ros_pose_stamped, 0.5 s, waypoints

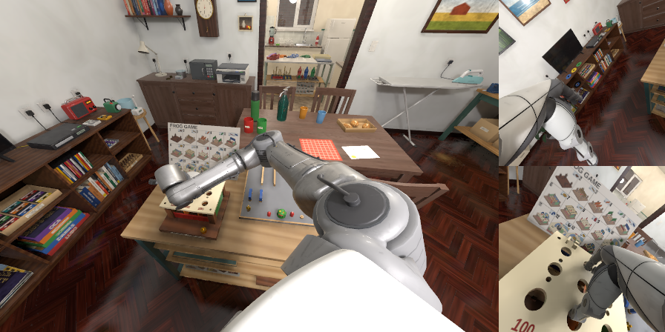R 641 -193 122, -1 0 -100, 59 -81 -1, 49, tips 11 6 134, 16 95 136, 7 47 71, -11 38 69. L 353 420 492, -1 0 -100, -97 -26 1, 104, tips 9 10 133, 25 -112 135, 6 -113 135, -11 -113 131. Base. Head -42 42. Camera 117 -54 719, 55 -50 -67, -67 -74 0
right_pose: {position: {x: 0.6409, y: -0.1925, z: 0.1224}, orientation: {x: -0.950, y: -0.311, z: 0.005, w: 0.002}}
right_gripper: {position: 0.0492}
right_thumb: {thumb_x: 0.0112, thumb_y: 0.0055, thumb_z: 0.1341}
right_index: {index_x: 0.0164, index_y: 0.0950, index_z: 0.1360}
right_middle: {middle_x: 0.0067, middle_y: 0.0469, middle_z: 0.0713}
right_ring: {ring_x: -0.0113, ring_y: 0.0382, ring_z: 0.0687}
left_pose: {position: {x: 0.3529, y: 0.4198, z: 0.4918}, orientation: {x: 0.793, y: -0.610, z: -0.002, w: 0.002}}
left_gripper: {position: 0.1037}
left_thumb: {thumb_x: 0.0088, thumb_y: 0.0099, thumb_z: 0.1331}
left_index: {index_x: 0.0249, index_y: -0.1125, index_z: 0.1348}
left_middle: {middle_x: 0.0065, middle_y: -0.1126, middle_z: 0.1353}
left_ring: {ring_x: -0.0114, ring_y: -0.1132, ring_z: 0.1313}
base: {forward: 0.0000, left: 0.0000, turn_left: 0.000}
head: {pan: -0.733, tilt: 0.734}

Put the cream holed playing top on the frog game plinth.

right_pose: {position: {x: 0.6409, y: -0.1925, z: 0.1184}, orientation: {x: -0.950, y: -0.311, z: 0.004, w: 0.002}}
right_gripper: {position: 0.0347}
right_thumb: {thumb_x: 0.0127, thumb_y: 0.0326, thumb_z: 0.1319}
right_index: {index_x: 0.0178, index_y: 0.0700, index_z: 0.1341}
right_middle: {middle_x: 0.0066, middle_y: 0.0469, middle_z: 0.0712}
right_ring: {ring_x: -0.0112, ring_y: 0.0391, ring_z: 0.0679}
left_pose: {position: {x: 0.3532, y: 0.4191, z: 0.4919}, orientation: {x: 0.791, y: -0.612, z: -0.002, w: 0.002}}
base: {forward: 0.0001, left: -0.0003, turn_left: 0.001}
